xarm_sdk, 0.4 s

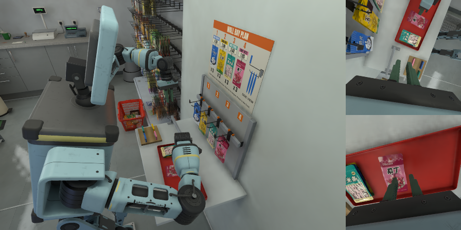R 430 -41 864, 0 0 -100, -7 -100 0, 30. L 458 262 1105, 4 -26 -97, -100 -10 -1, 17. Base. Camera 207 -622 1674, 24 77 -59, 96 -29 0
right.set_servo_cartesian([429.5, -41.2, 864.0, -179.8, 0.1, -4.1])
right.set_gripper_position(234)
left.set_servo_cartesian([458.2, 261.5, 1105.2, -179.3, -15.0, -84.6])
left.set_gripper_position(130)
base.move(0.0, 0.0, 0.0)

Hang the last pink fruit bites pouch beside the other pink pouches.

right.set_servo_cartesian([430.6, -38.3, 847.0, -179.8, 0.1, -6.0])
left.set_servo_cartesian([457.4, 229.3, 1109.9, -174.4, -16.3, -88.1])
base.move(0.2, 0.0, 0.0)
